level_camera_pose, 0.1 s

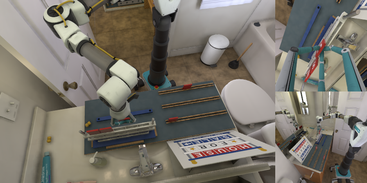R -93 678 210, -1 100 2, 16 2 -99, 3, tips 0 -10 198, 4 5 197, -4 5 197. Base. Camera 945, -4 88 47, 100 5 0
R477670303499600502516502401003t500500500i500500500m500500500 B500500500

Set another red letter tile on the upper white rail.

R469671295499600502516502401013t500518493i483487491m517487491
